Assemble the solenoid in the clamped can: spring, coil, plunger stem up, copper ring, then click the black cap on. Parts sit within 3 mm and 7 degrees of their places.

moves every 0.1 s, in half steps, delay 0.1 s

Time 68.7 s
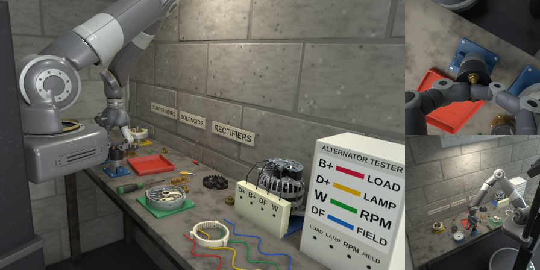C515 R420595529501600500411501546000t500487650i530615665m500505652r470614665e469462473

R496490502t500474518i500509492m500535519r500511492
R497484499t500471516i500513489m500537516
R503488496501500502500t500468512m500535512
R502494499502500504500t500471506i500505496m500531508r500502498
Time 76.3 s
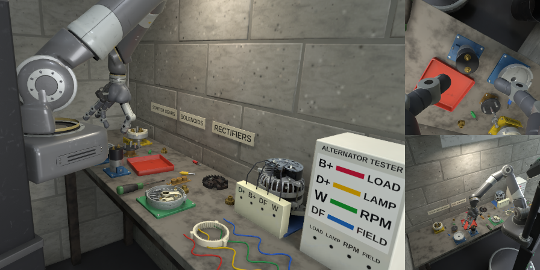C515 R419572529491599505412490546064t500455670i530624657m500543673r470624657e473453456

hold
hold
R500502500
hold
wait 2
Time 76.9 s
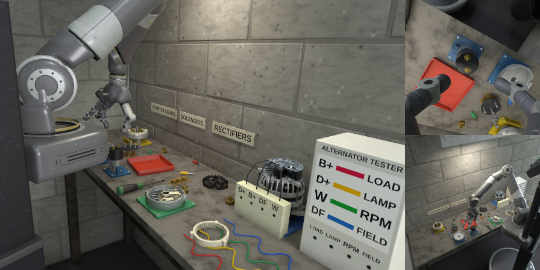C515 R419572529491599505412490546065t500455670i530624657m500543673r470624658e473453456

hold
hold
hold
hold
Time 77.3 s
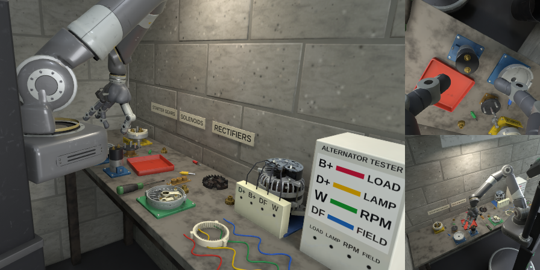C515 R419572529491599505412490546065t500455670i530624657m500543673r470624658e473453456

hold
hold
hold
hold
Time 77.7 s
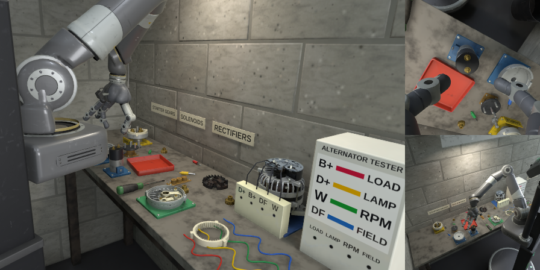C515 R419572529491599505412490546065t500455670i530624657m500543673r470624658e473453456

done
